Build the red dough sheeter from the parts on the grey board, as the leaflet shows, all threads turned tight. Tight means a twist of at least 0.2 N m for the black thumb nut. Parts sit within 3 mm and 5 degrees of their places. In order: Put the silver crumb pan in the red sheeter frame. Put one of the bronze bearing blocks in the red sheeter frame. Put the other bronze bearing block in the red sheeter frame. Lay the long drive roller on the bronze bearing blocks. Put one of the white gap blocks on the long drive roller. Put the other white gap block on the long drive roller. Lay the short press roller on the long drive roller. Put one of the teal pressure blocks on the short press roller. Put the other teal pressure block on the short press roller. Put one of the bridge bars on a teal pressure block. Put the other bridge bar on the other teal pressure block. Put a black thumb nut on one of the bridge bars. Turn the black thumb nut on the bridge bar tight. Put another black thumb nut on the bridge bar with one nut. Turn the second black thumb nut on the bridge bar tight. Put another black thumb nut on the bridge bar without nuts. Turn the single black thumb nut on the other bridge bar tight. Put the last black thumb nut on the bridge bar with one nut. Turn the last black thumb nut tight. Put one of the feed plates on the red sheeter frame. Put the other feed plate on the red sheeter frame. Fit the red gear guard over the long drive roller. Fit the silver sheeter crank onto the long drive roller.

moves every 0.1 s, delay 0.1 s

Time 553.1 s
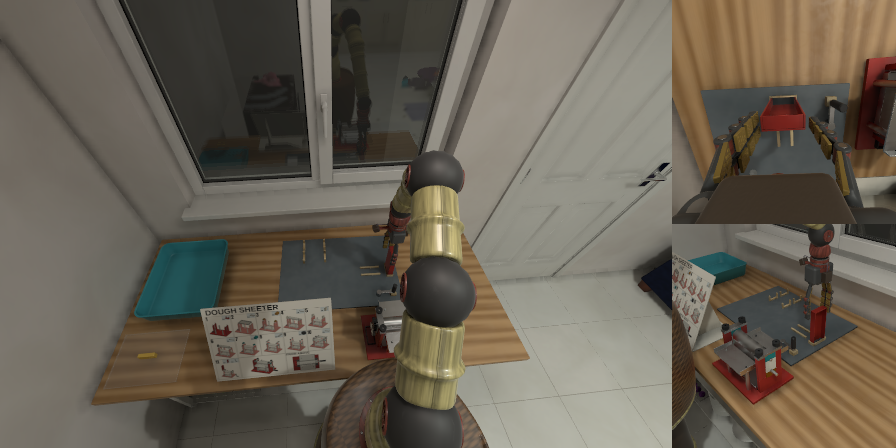C548 R559741422500600500506500400080e549590358

hold
hold
hold
hold
R500493498500499503500
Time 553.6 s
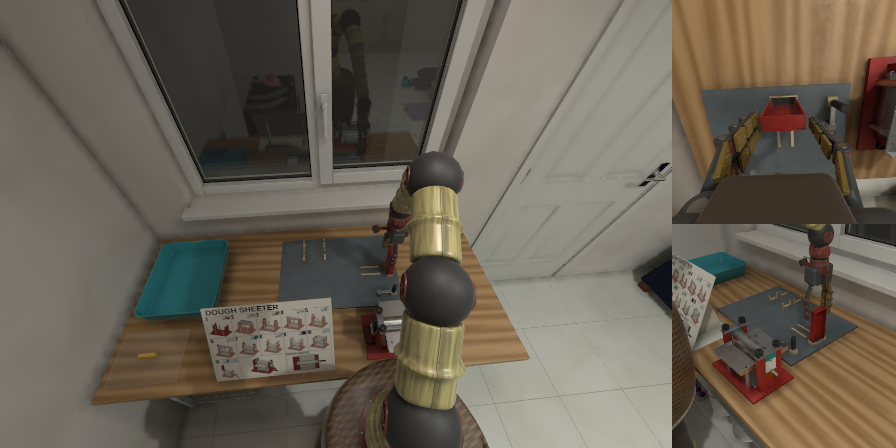C548 R559742423500600500506500400080e549590358

R500489499500499505500
R501489499500499505500
R500493499500500504500
hold
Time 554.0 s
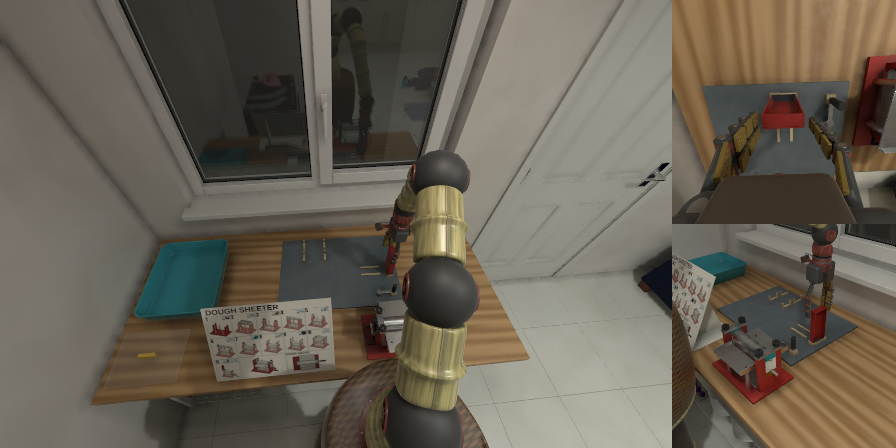C548 R559739423493600500507500400080e551589357

hold
R499498499
hold
hold
hold
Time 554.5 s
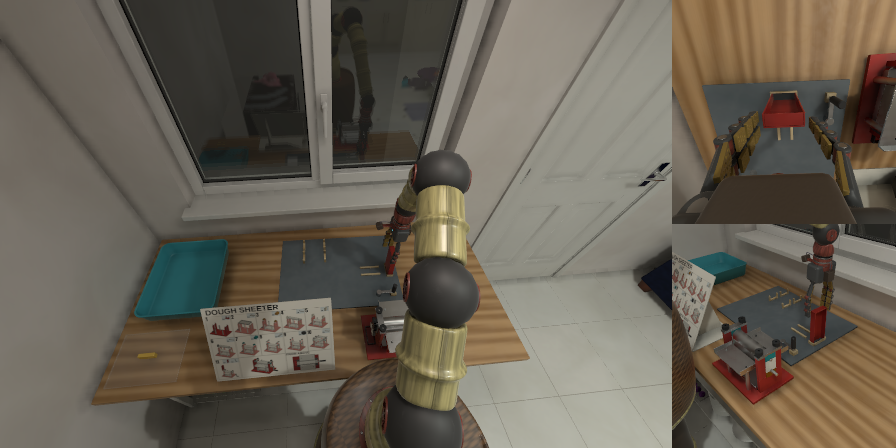C548 R559739423493600499507500400080e551589357

hold
R500498499500500500460
R500498499500500500460
R499498498500500500460
R499498498
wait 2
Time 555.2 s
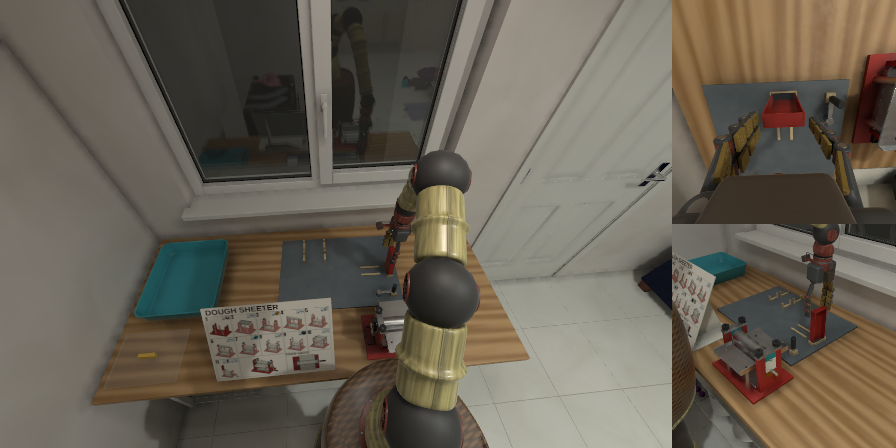C548 R559739423493600499507500400080e551589357

R500498499
hold
R500498499500500500460
R500498498500500500460
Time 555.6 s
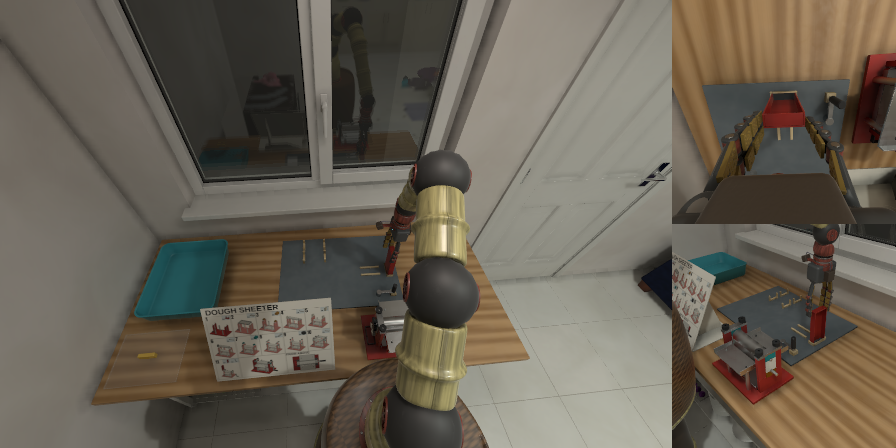C548 R559739423493600499507500400064e551589357

R499498498500500500460
R499498498500500500490
R499498499500500500490
R500498499501500500490
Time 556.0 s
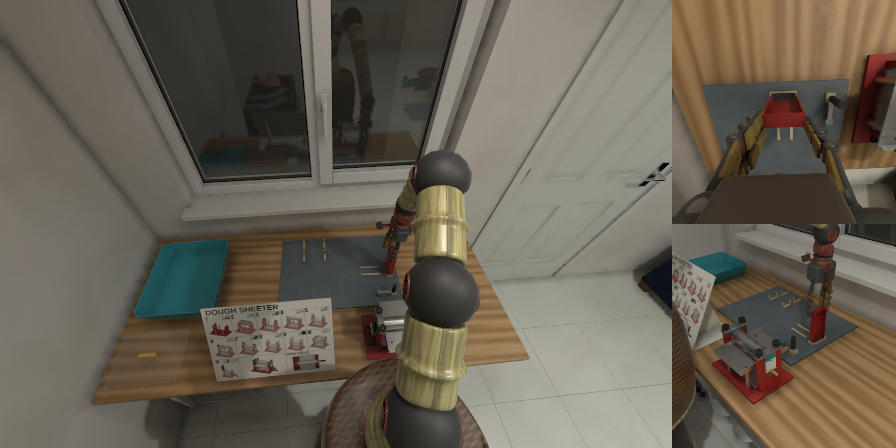C548 R559739423493600499507500400061e551589357

R500496499
R500485498
R499471498
R498454497
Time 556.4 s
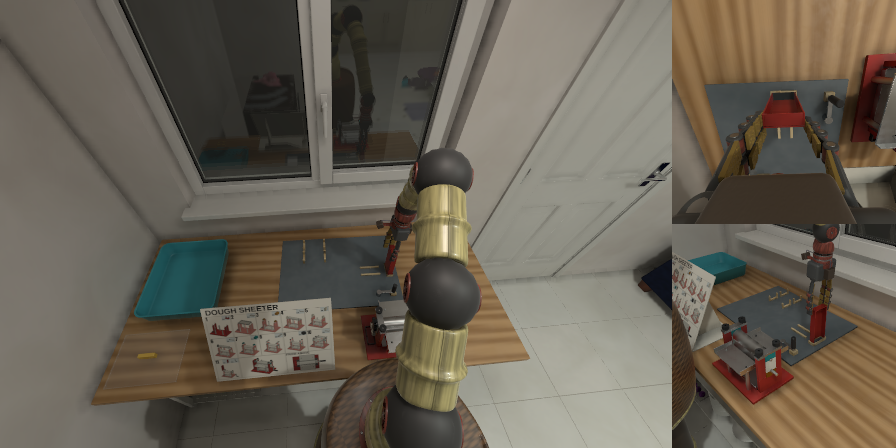C548 R559735422493600500507500400061e551587356

R496442493
R491439484
R485444473
R478454463498500499500
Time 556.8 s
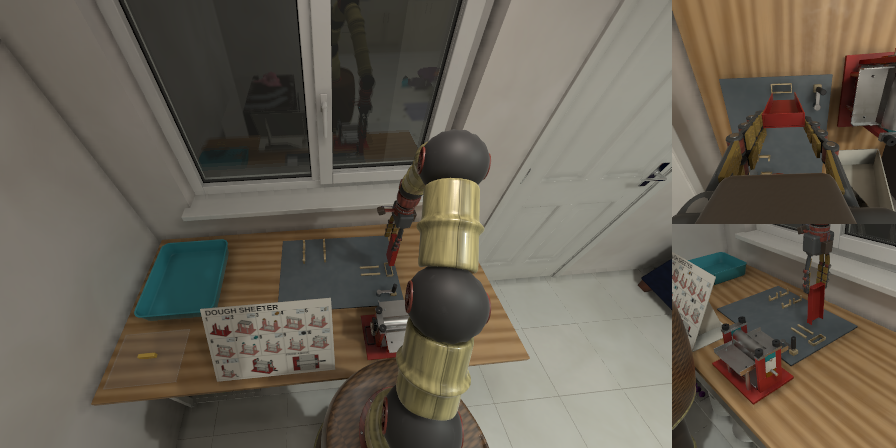C548 R556712418493600501507501400061e549572345

R473463455
R469473449
R468478447499499500500
R468481446
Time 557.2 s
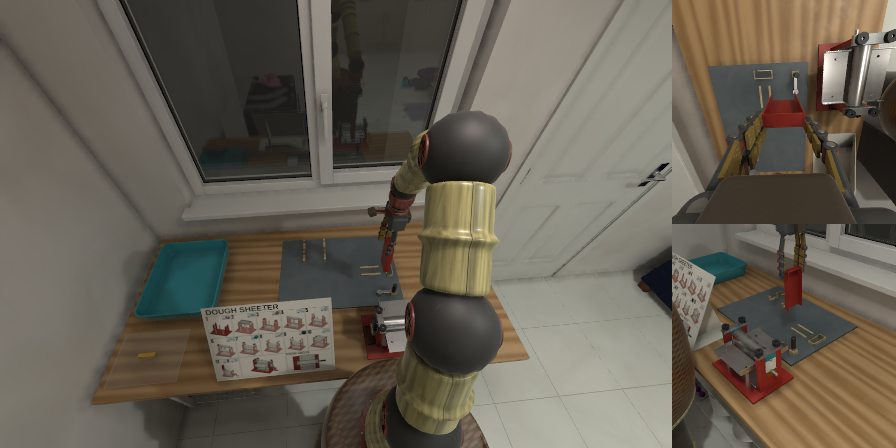C548 R545698400494600500506501400061e542556329

R468481446498500500500
R467481446498500500500
R467480446
R467481445e488481458
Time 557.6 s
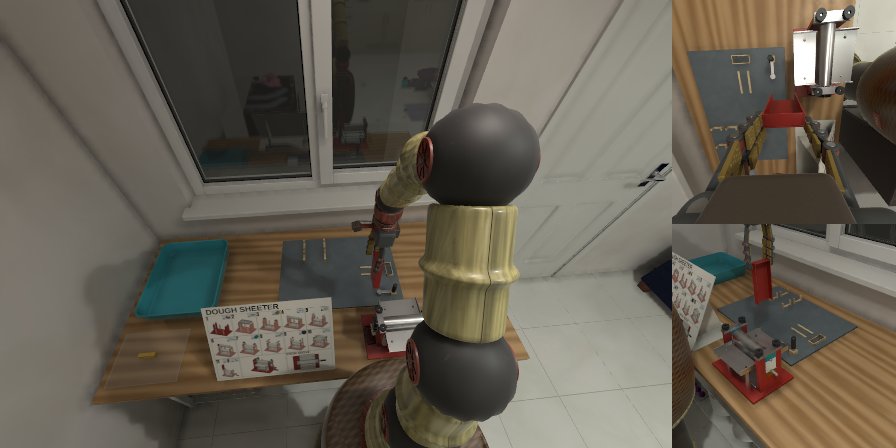C548 R531690378495600500507500400061e536545310

R468481446498500499500
R469484447
R471491449
R477503456498499499500
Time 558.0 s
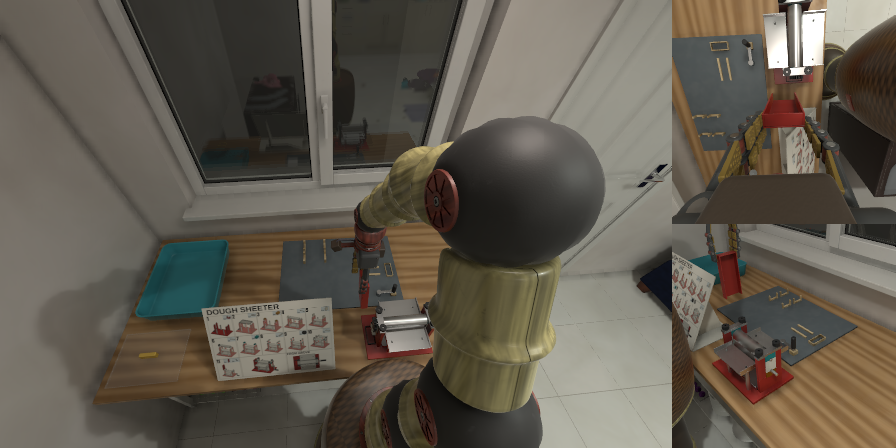C548 R518685356497600500507500400061e532539290

R483515465498499497500
R491525478498500497500
R499529490498500498500
R504528497498500498500
